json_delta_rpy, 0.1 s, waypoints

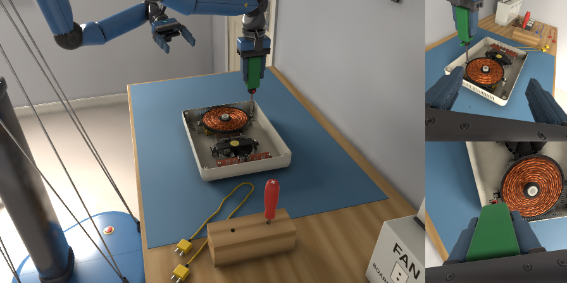R 685 -25 202, 0 0 -100, -100 -1 0, 46. L 484 179 256, 34 -87 -35, -93 -36 -1, 94. Base. Camera 322 -1040 690, 18 80 -57, 97 -24 -3

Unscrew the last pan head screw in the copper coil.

{"right": {"position": {"x": -0.3, "y": -0.7, "z": -8.9}, "rotation": {"roll": -0.1, "pitch": 0.3, "yaw": 0.0}, "grip": 0.39}, "left": {"position": {"x": 1.8, "y": -0.2, "z": -1.2}, "rotation": {"roll": 0.5, "pitch": -0.4, "yaw": -0.2}}}
